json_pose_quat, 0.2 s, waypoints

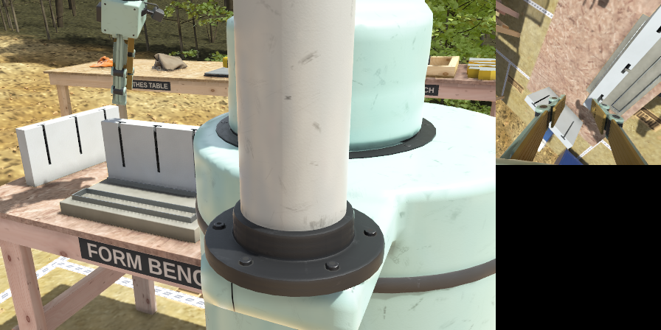R 710 -518 980, 33 -19 -92, -41 86 -32, 68. Base. Camera -95 411 1185, 42 -84 -33, -90 -43 -3
{"arm": {"position": [0.710, -0.518, 0.980], "rotation": [0.140, -0.233, 0.953, -0.134], "gripper": 0.068}, "base": [0.000, 0.000, 0.000]}

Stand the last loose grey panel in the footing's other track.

{"arm": {"position": [0.727, -0.522, 0.981], "rotation": [0.131, -0.258, 0.945, -0.154]}}
